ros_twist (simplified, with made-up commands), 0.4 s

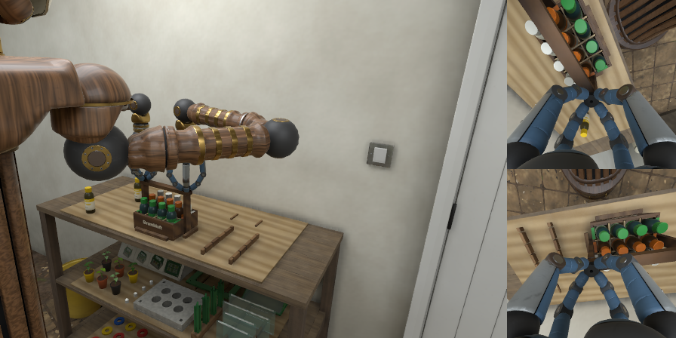R 554 -102 1047, 0 0 -100, 80 60 0, 21, tips 0 -20 177, 20 0 177, 0 21 177, -21 0 177. L 554 110 1048, 0 0 -100, -96 -28 0, 21, tips 0 20 178, 20 0 178, 0 -20 177, -20 1 177. Base. Camera -371 -839 1497, 85 42 -30, 46 -89 5

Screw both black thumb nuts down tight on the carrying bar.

right_twist: {linear: {x: 0.001, y: 0.000, z: -0.001}, angular: {x: -0.01, y: 0.00, z: -1.79}}
right_gripper: {position: 0.007}
right_thumb: {thumb_x: 0.000, thumb_y: 0.000, thumb_z: 0.000}
right_index: {index_x: 0.000, index_y: 0.000, index_z: 0.000}
right_middle: {middle_x: 0.000, middle_y: 0.000, middle_z: 0.000}
right_ring: {ring_x: 0.000, ring_y: 0.000, ring_z: 0.000}
left_twist: {linear: {x: 0.001, y: 0.000, z: -0.001}, angular: {x: 0.00, y: 0.01, z: -1.78}}
left_gripper: {position: 0.006}
left_thumb: {thumb_x: 0.000, thumb_y: 0.000, thumb_z: 0.000}
left_index: {index_x: 0.000, index_y: 0.000, index_z: 0.000}
left_middle: {middle_x: 0.000, middle_y: 0.000, middle_z: 0.000}
left_ring: {ring_x: 0.000, ring_y: 0.000, ring_z: 0.000}
cmd_vel: {linear: {x: 0.000, y: 0.000}, angular: {z: 0.000}}
